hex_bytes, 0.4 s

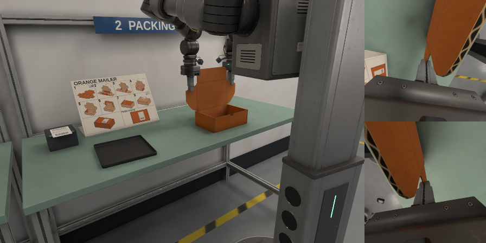R 278 230 1345, 1 100 -2, -55 2 84, 2. L 37 230 1187, 1 100 -1, 55 -1 -83, 2. Base. Camera 434, -1 32 95, 100 3 0

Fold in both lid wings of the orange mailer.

81E7748037DC816BA2FFF81988F806828817448FFF800800800
